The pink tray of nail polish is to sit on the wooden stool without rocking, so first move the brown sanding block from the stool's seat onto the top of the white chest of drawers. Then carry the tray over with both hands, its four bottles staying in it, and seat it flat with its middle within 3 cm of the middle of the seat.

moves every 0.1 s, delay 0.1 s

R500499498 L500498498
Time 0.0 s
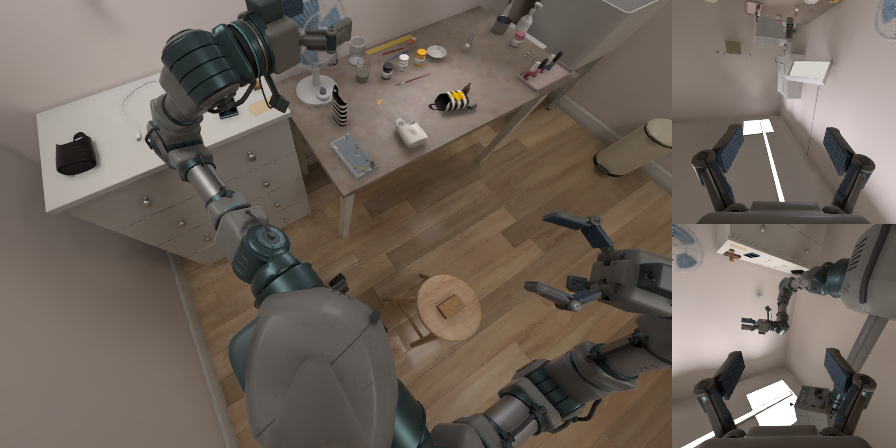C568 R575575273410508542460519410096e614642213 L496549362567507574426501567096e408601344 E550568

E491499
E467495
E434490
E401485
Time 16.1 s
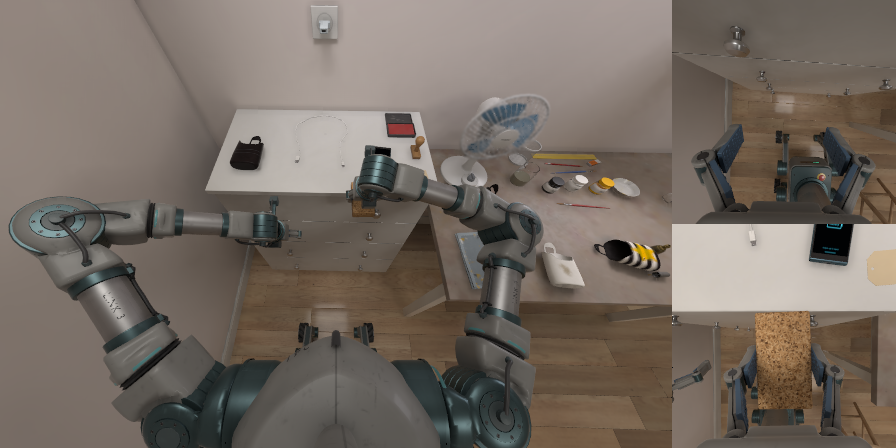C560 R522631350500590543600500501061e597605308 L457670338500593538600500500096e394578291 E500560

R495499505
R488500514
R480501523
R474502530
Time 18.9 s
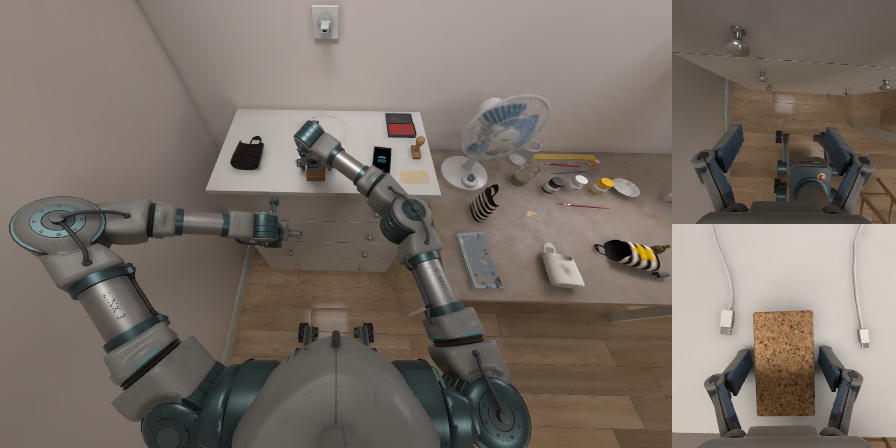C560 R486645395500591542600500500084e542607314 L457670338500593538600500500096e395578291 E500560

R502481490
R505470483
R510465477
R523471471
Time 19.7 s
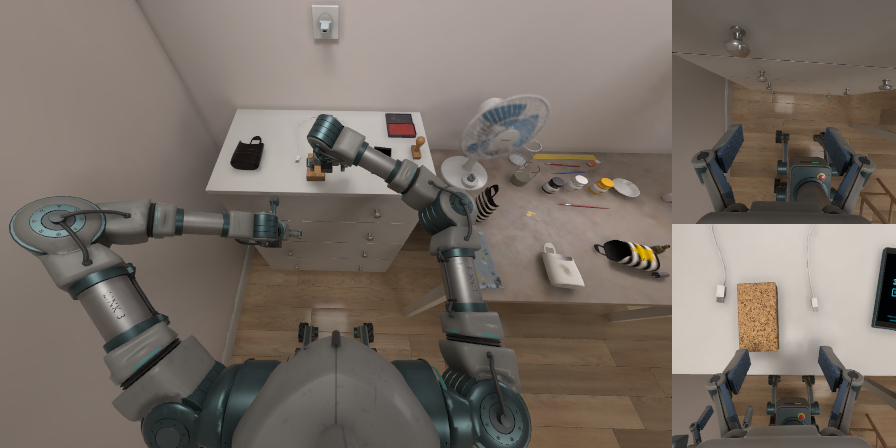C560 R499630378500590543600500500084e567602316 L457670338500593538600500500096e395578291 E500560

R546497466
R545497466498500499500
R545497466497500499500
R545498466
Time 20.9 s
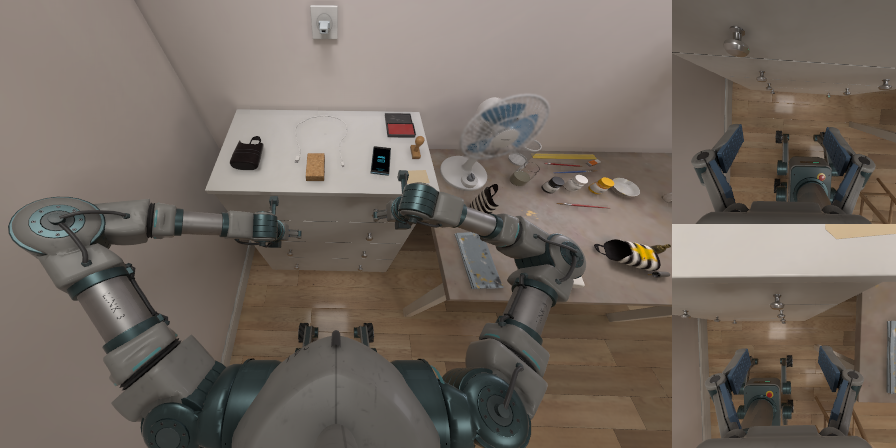C560 R546648341500592539600500500084e619615294 L457669338500593538600500500096e393578291 E500560

R502543492
R502533494499500500500
R501522496
R500510498
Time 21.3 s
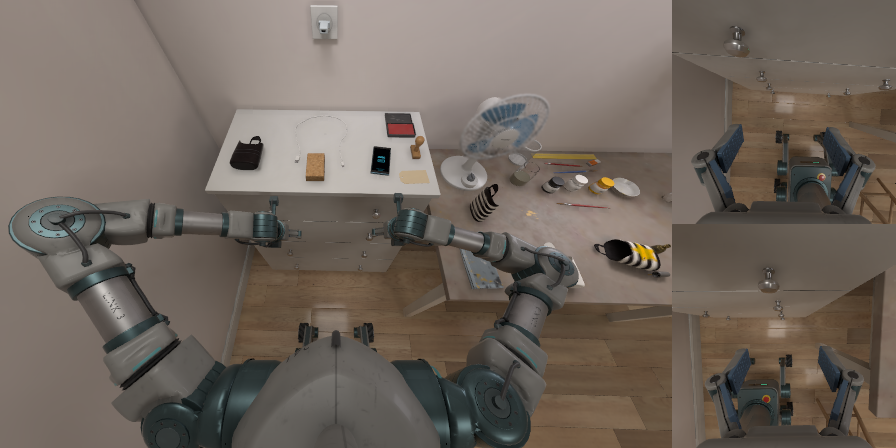C560 R547667339500593538600500500084e622624290 L457669338500593538600500500096e393578291 E500560

hold
R500498499
hold
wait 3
R499498499
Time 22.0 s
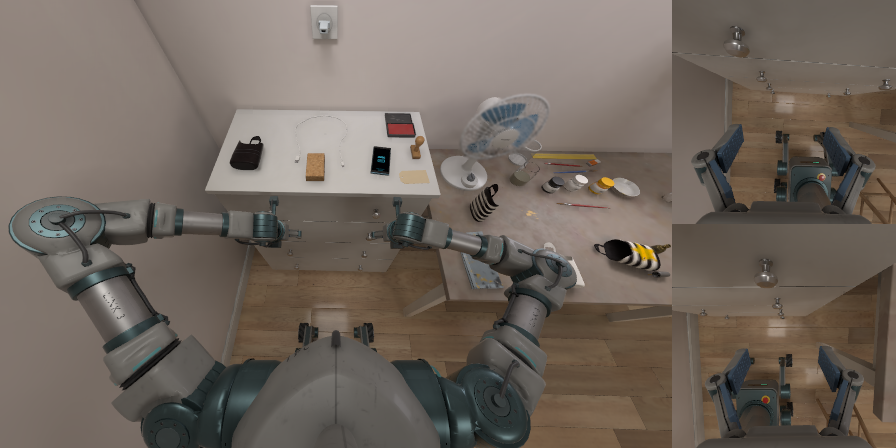C560 R547670338500593537600500501084e622626289 L457670338500593538600500500096e394578291 E500560

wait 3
B499500500
B495499500
B490499500
B485499500
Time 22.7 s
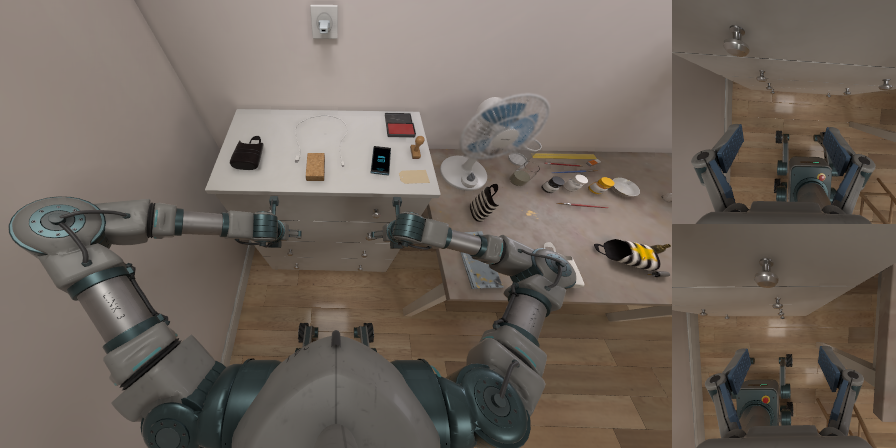C560 R547670338500593537600500501084e622626288 L457670338500593537600500500096e394578289 E500560

B480498501
B474497501
B470497500
B465496500
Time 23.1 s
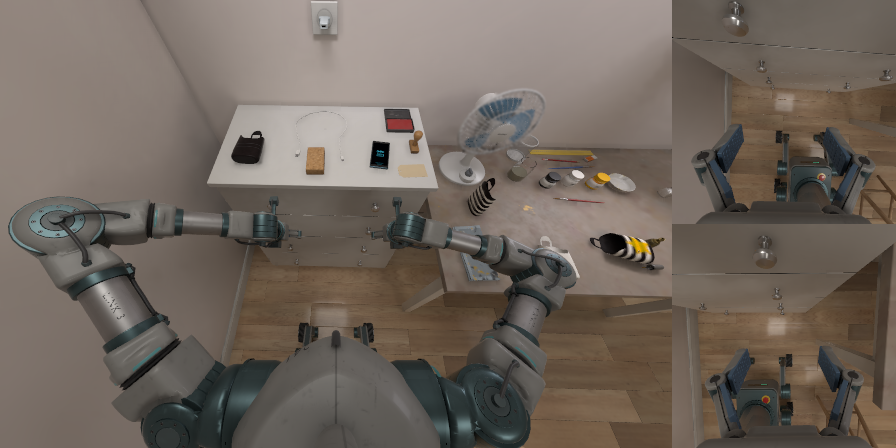C560 R547670338500593537600500501084e622626289 L457670338500593538600500500096e394578290 E500560

B460496501
B456495501
B452495501
B448495501
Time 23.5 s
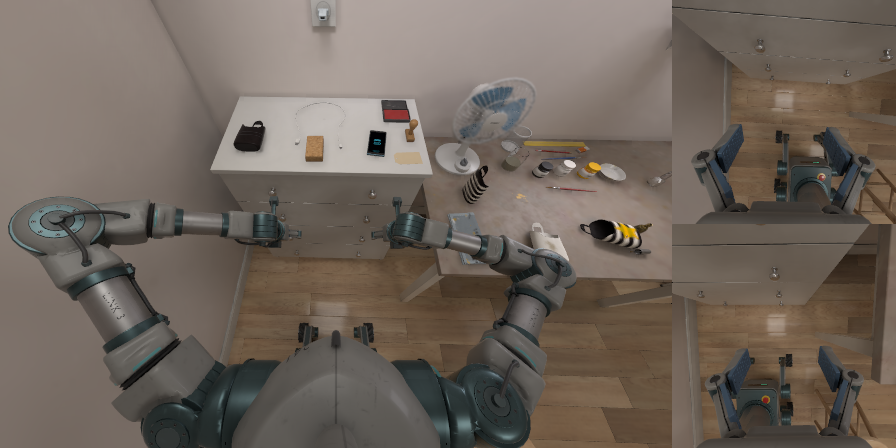C560 R547670338500593537600500501084e622626289 L457670338500593538600500500096e394578290 E500560

B443495501
B441494501
B437493501
B435493501
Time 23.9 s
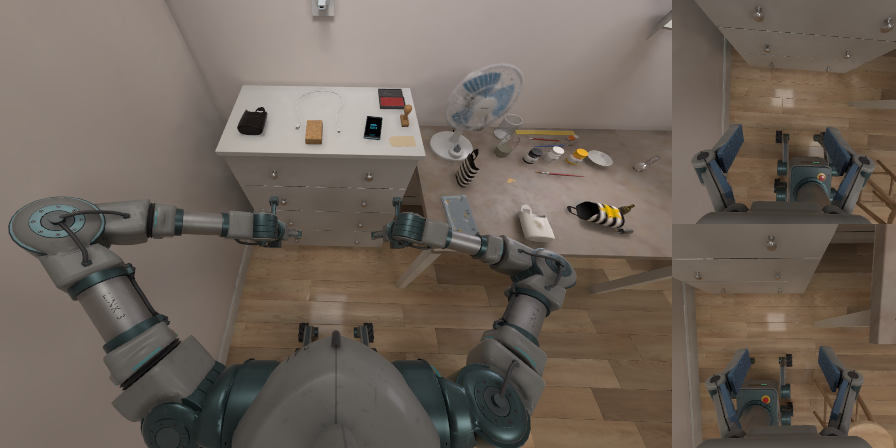C560 R547670338500593537600500501084e622626289 L457670338500593538600500500096e394578291 E500560

B432493501
B430493501
B429492501
B427492502
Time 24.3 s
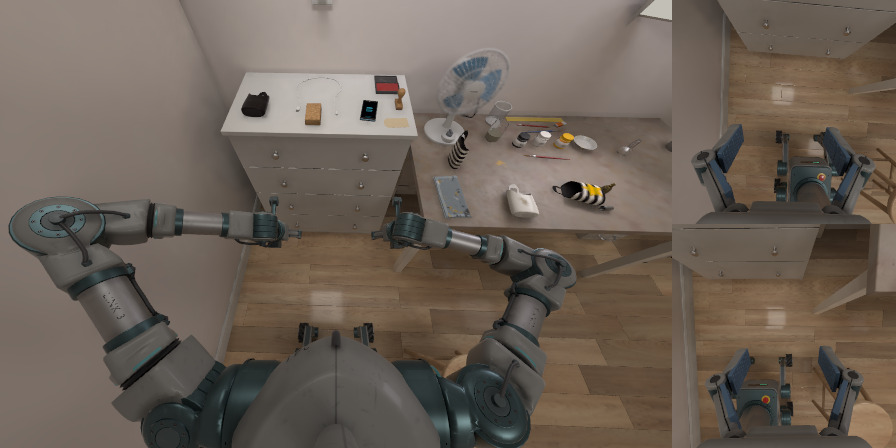C560 R547670338500593537600500501084e622626290 L457670338500593538600500500096e394578291 E500560

B426492502
B425492501
B425492501
B423492501
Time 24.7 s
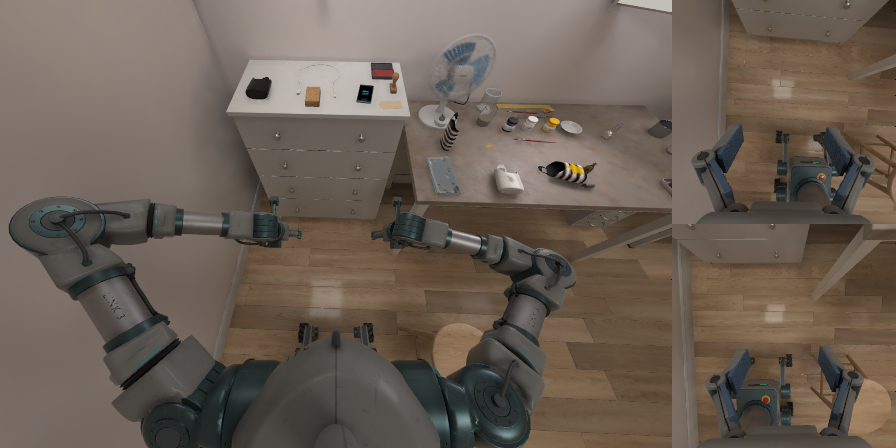C560 R547670339500593538600500501084e622626290 L457669339500593538600500500096e394578291 E500560

B425493501
B427493501
B428492502
B428492502
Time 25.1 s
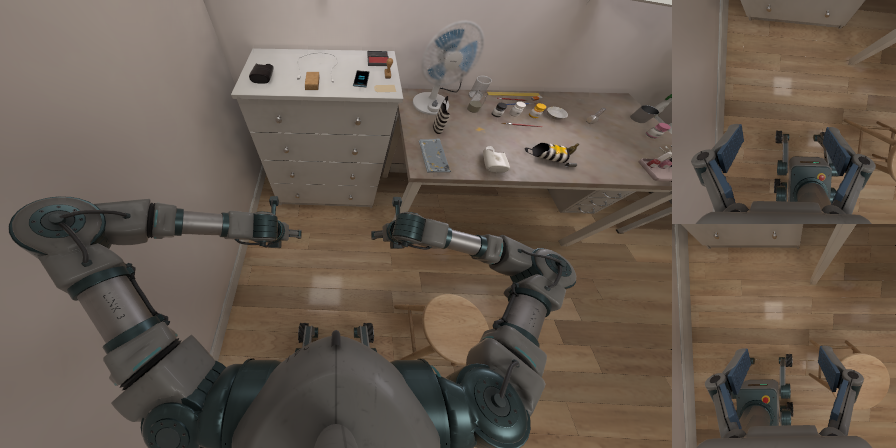C560 R547670339500593538600500501084e622626290 L457669339500593538600500500096e393578292 E500560

B430493501
B432493501
B435493501
B437493501
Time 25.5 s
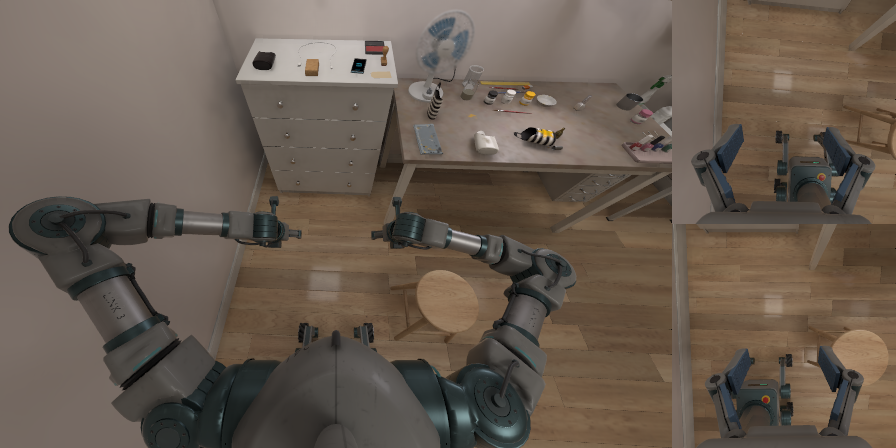C560 R547670339500593538600500501084e622626290 L457669339500593538600500500096e394578292 E500560

B441494501
B444494501
B447495501
B451495501
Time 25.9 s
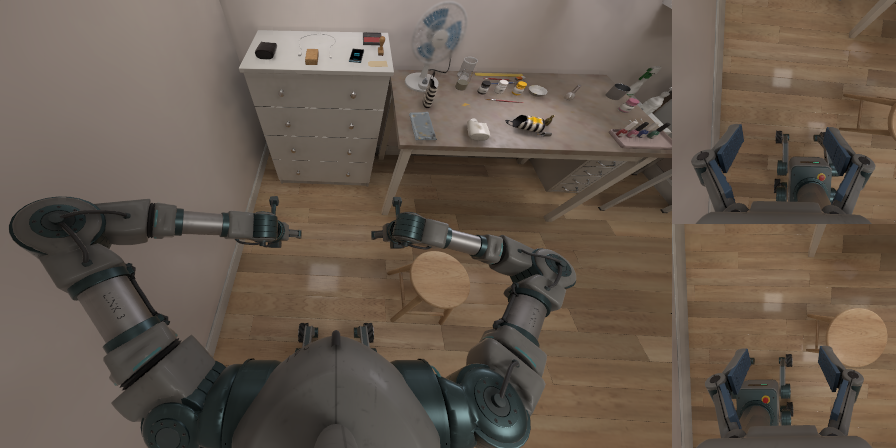C560 R547670339500593538600500501084e622626290 L457669339500593538600500500096e393578291 E500560

B456496501
B460496501
B465496500
B469496500
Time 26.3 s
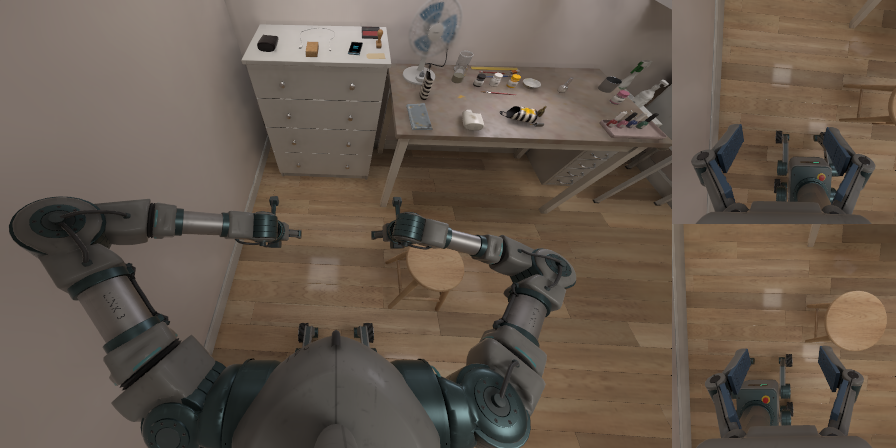C560 R547670339500593538600500501084e621626290 L457669339500593538600500500096e393578291 E500560

R500499500 B474497501
B479498501
B484499500
B489499500
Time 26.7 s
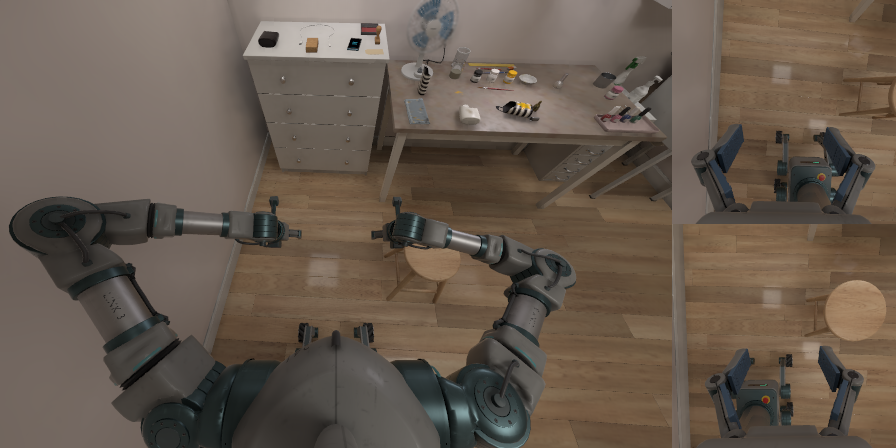C560 R547670339500593538600500501084e621626290 L457669339500593538600500500096e393578292 E500560

B495499500
B499498500
B500495500
B501490500
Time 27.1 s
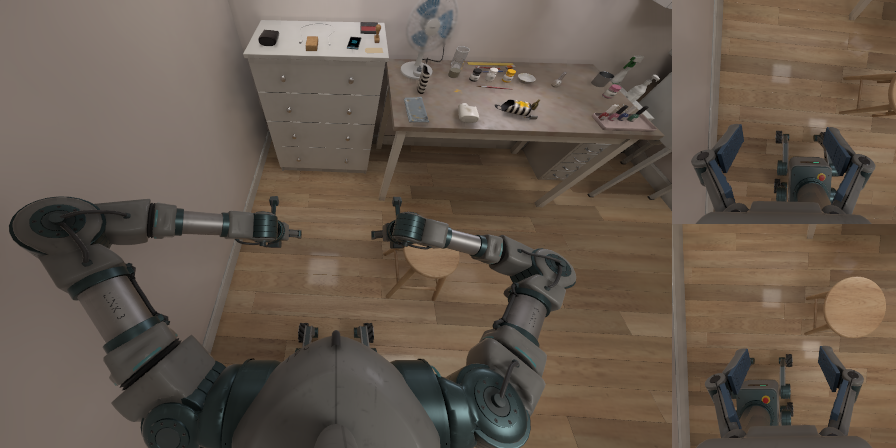C560 R547670339500593538600500501084e622626290 L457670339500593538600500500096e394578291 E500560

B501484500
B501479500
B500474500
B500469500
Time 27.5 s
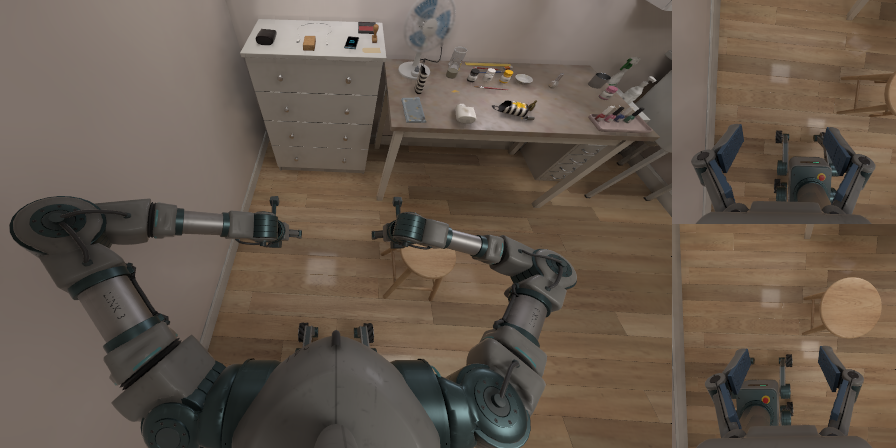C560 R549670338500593537600499501084e624626289 L458670338500593538600500500096e396578291 E500560

B501465501
B501460501
B501456500
B501452500
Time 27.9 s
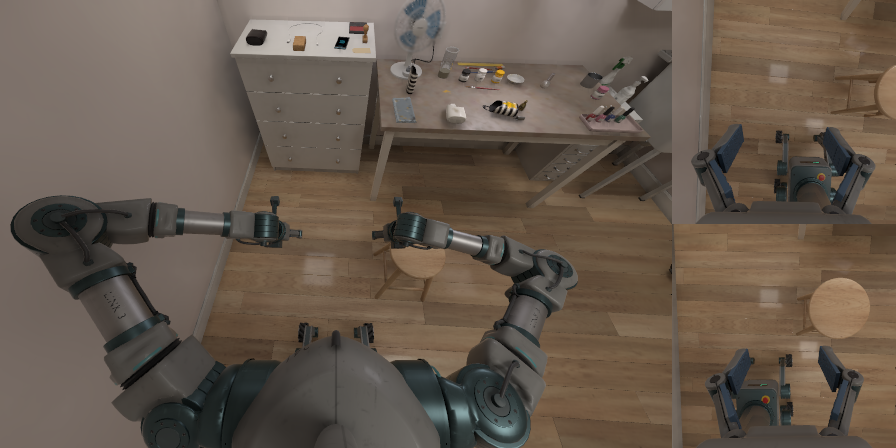C560 R549670338500593537600500501084e624626289 L458670338500593538600500500096e396578291 E500560

B502448500
B502444501
B502441501
B501437500
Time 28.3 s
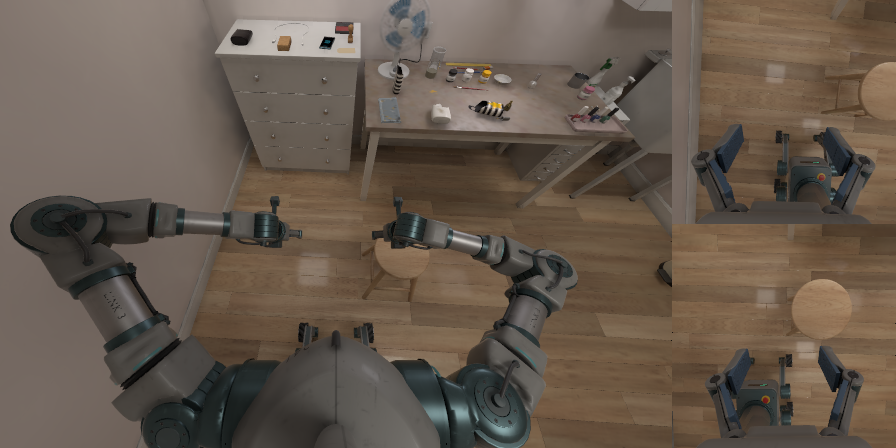C560 R548670338500593537600500501084e623626289 L458670338500593538600500500096e395578291 E500560

B501435500
B502432500
B502430501
B502428501
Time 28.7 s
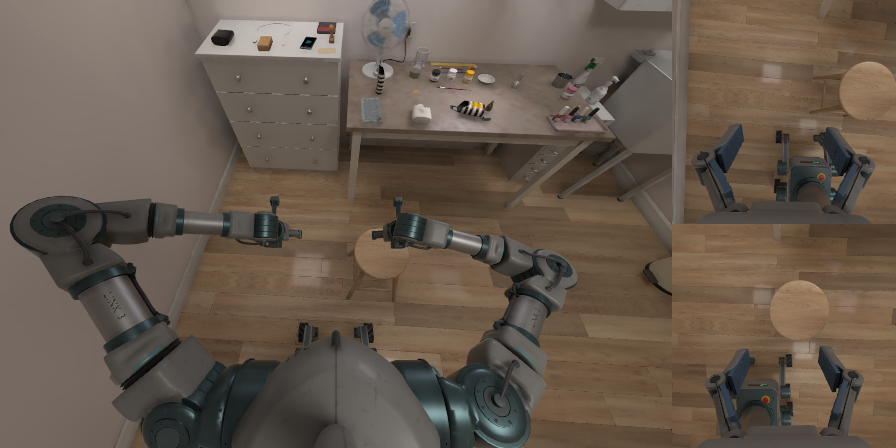C560 R548670339500593538600500501084e623626290 L458670338500593538600500500096e395578291 E500560

B502427500
B502425500
B502425501
B502424501
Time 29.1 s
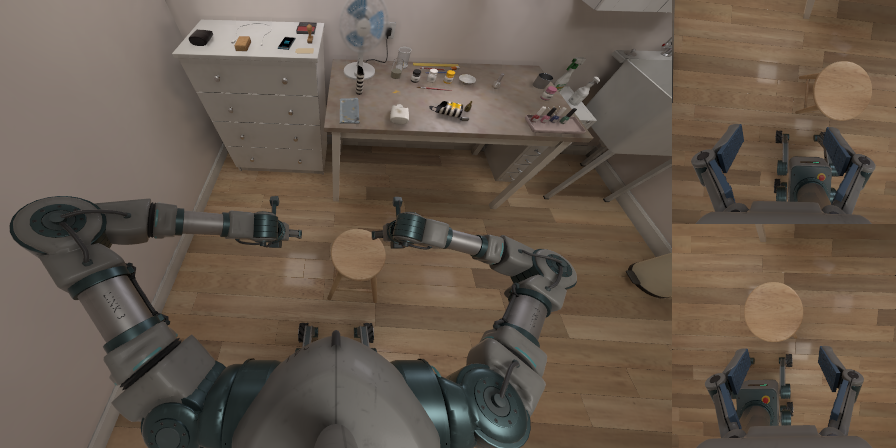C560 R548670338500593537600500501084e623626289 L457670338500593538600500500096e395578291 E500560

B502424500
B502425500
B502426500
B502426501
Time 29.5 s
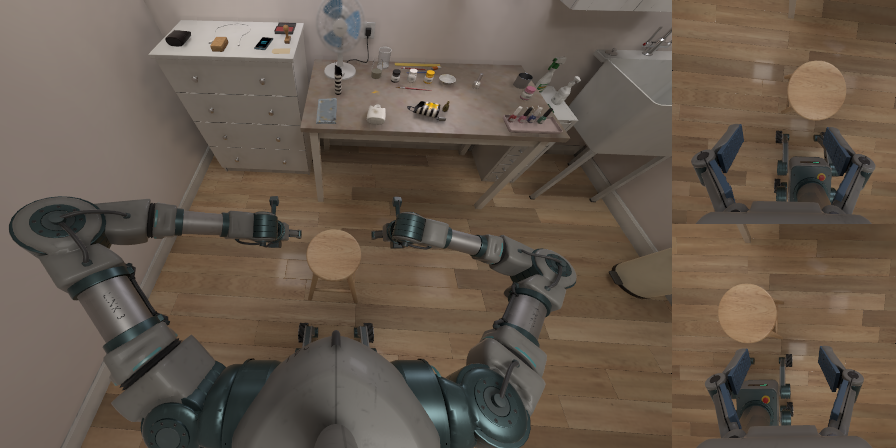C560 R547670338500593537600500501084e622626290 L457670338500593538600500500096e394578291 E500560

B502428501
B502429501
B501431500
B501434500
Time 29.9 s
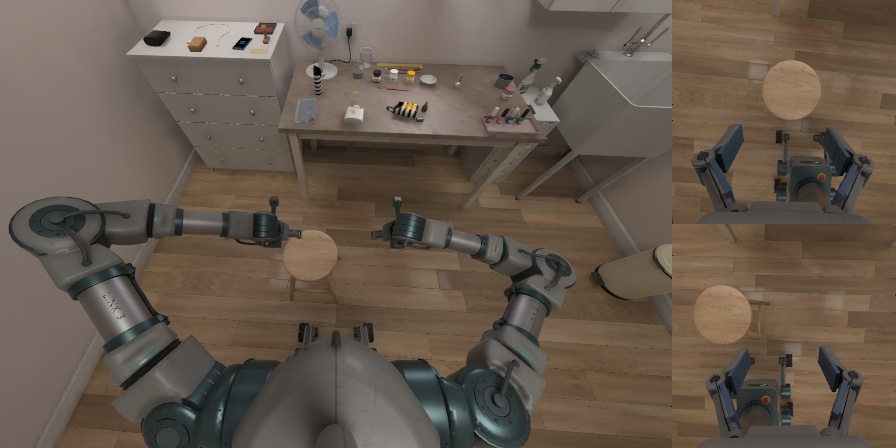C560 R547670338500593537600500501084e622626290 L457670338500593538600500500096e394578291 E500560

B502437500
B502440500
B501443501
B501447501
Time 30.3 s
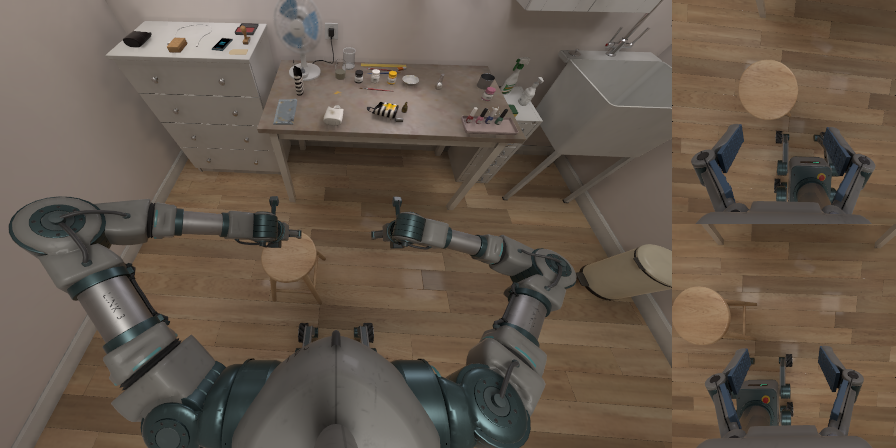C560 R547670338500593537600500501084e621626290 L457669338499593538600500500096e393578291 E500560

B502451500
B501455500
B501459500
B501464500
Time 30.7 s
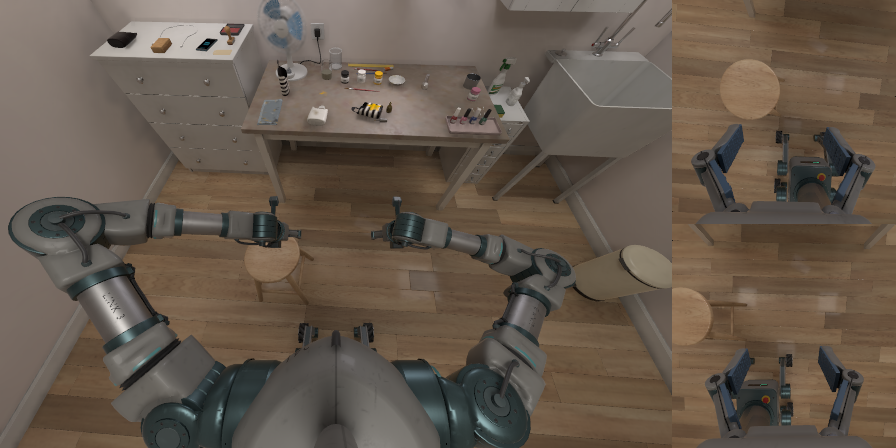C560 R547670338500593537600500501084e620626290 L456669338499593538600500500096e392578291 E500560

B501468500
B501473500
B501478501
B500483500
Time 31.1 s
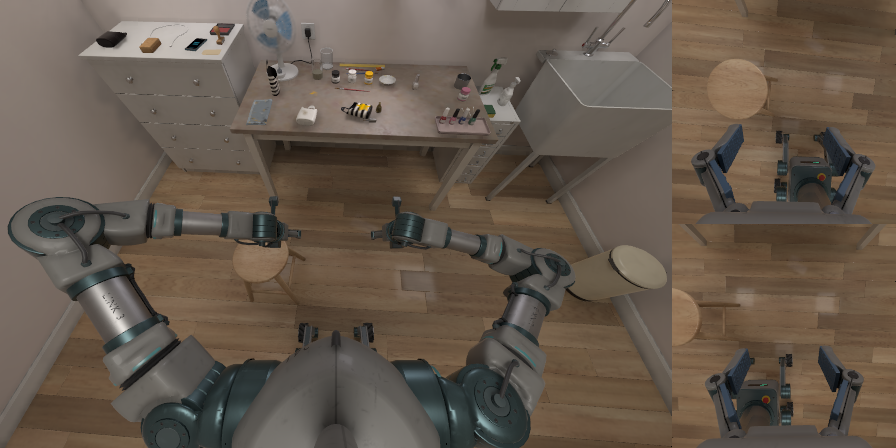C560 R546670338500593537600500501084e620626290 L456669338499593538600500501096e392578291 E500560

B500488500
B500494500
B501498500
B503497500
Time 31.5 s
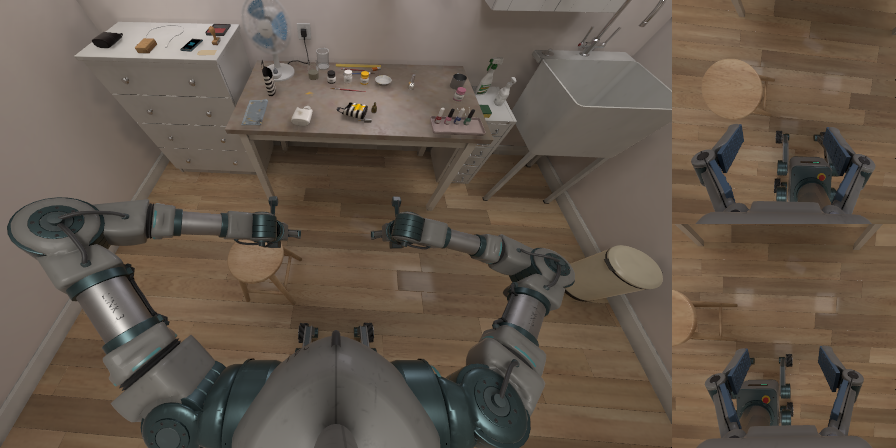C560 R546670339500593537600500501084e619626290 L456669338499593538600500501096e391578291 E500560

B506494500
B510489500
B515485500
R503500500500500501500 B519480500
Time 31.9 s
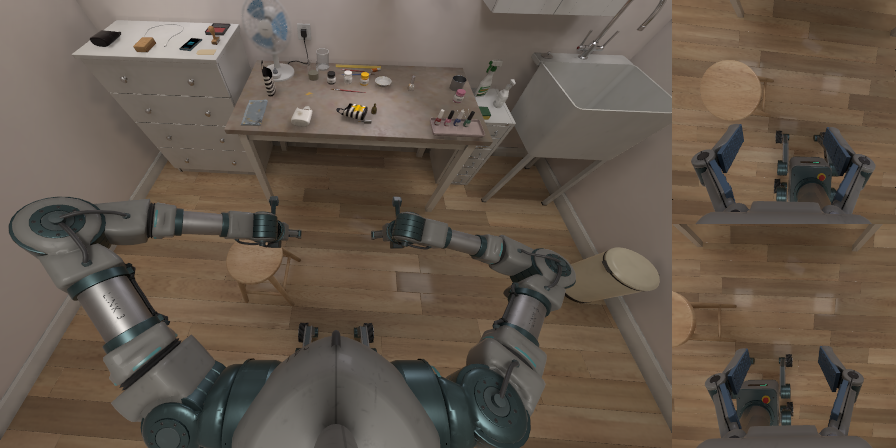C560 R548669339501593538600499501084e623626290 L458670339500593538600500500096e395578291 E500560

R504500500 B521477499
B524474499
B528472499
B532469499
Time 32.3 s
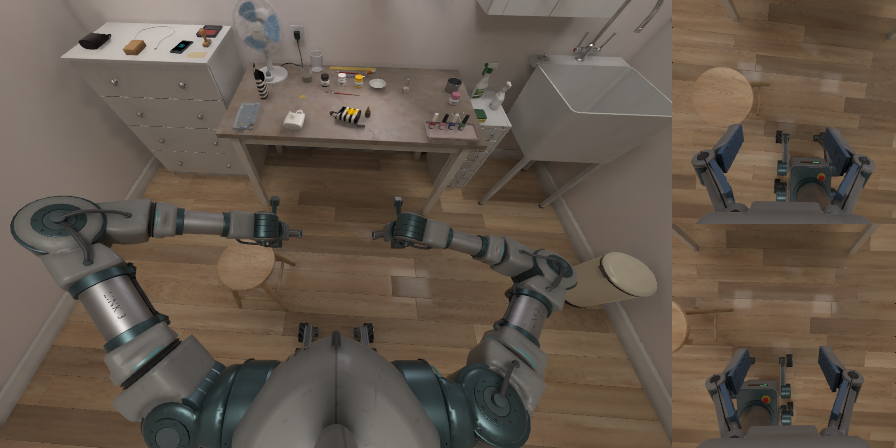C560 R548670339500593537600500500084e623626289 L458670338500593538600500500096e395578291 E500560

B534466499
B537463499
B539460499
B542456499
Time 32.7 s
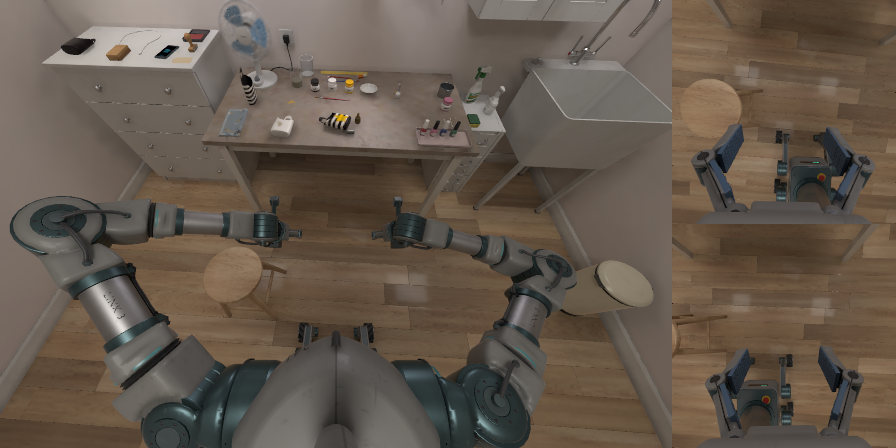C560 R548670338500593537600500501084e623626289 L458670338500593538600500500096e395578291 E500560

B544454499
B547452498
B548451498
B549449499
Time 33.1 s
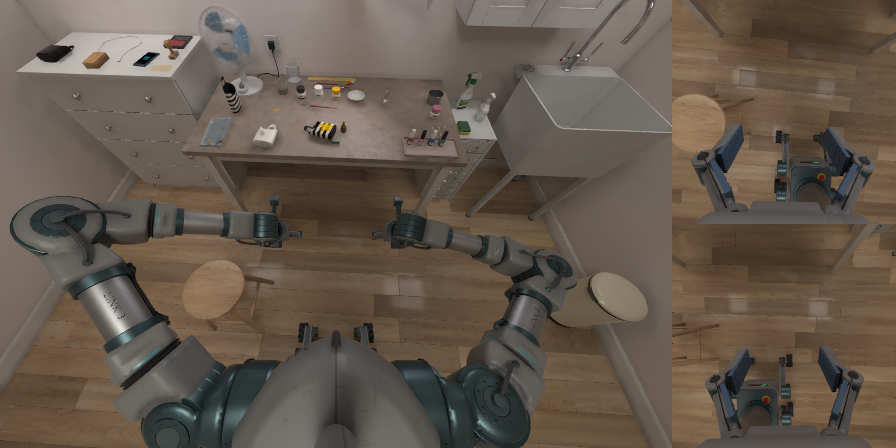C560 R548670339500593537600500501084e623626289 L458670338500593538600500500096e395578291 E500560

B551448499
B551448498
B553446498
B553446499
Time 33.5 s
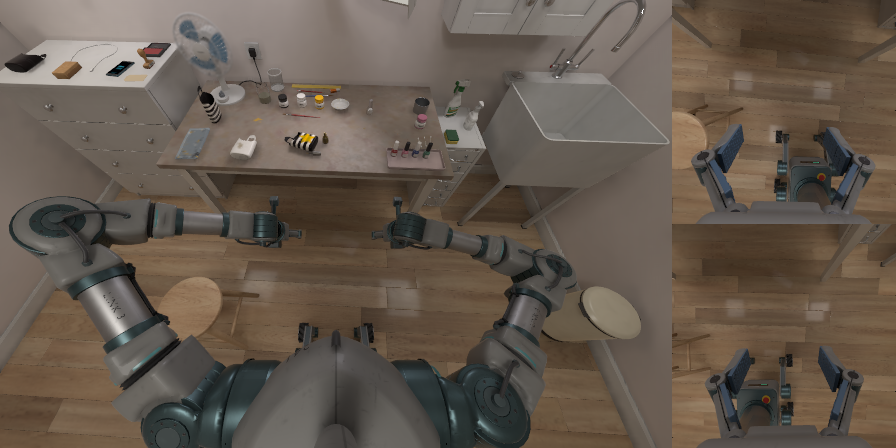C560 R548670339500593538600500501084e622626290 L457670338500593538600500500096e394578291 E500560

B553446499
B552446498
B552446498
B551447498
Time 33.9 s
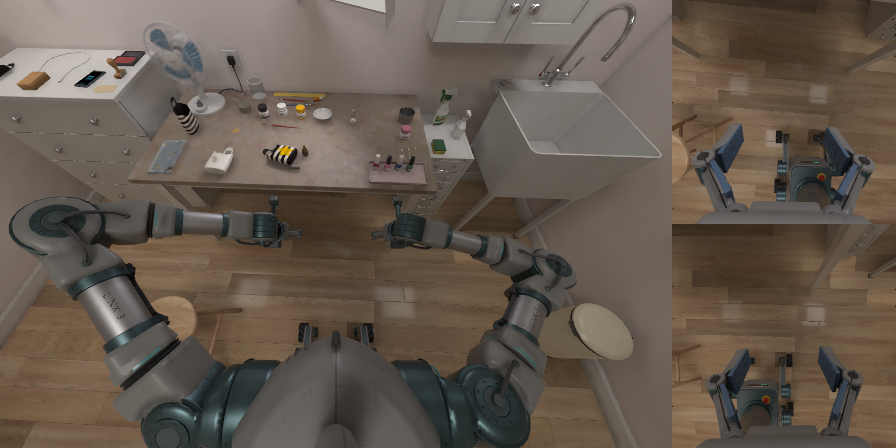C560 R548670338500593537600500501084e622626289 L457670338500593538600500500096e394578291 E500560

B551448499
B549450499
B547451498
B545453498
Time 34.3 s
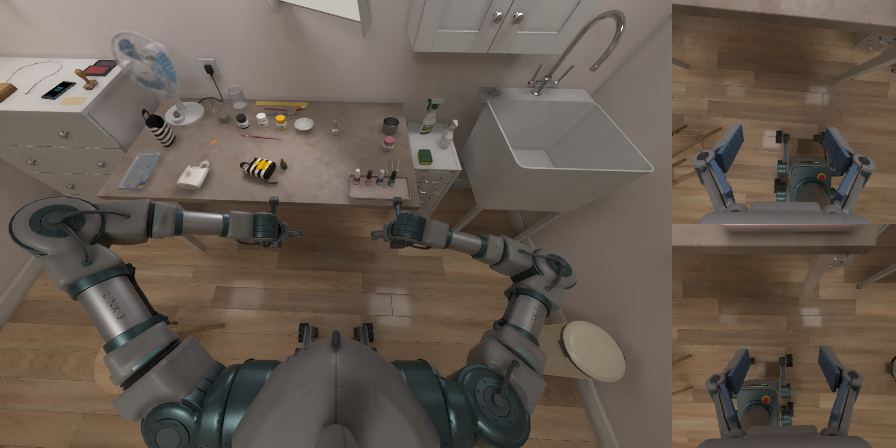C560 R547670338500593537600500501084e621626289 L457670338500593538600500500096e393578290 E500560

B544455499
B542457499
B539460499
B537462499
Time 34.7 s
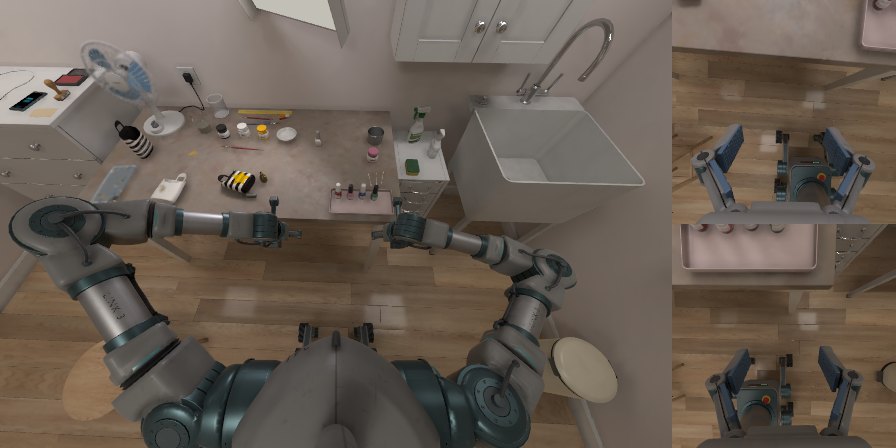C560 R547670338500593537600500501084e621626289 L457670338500593538600500500096e393578290 E500560

B534465499
B531468499
B528471499
B525475499
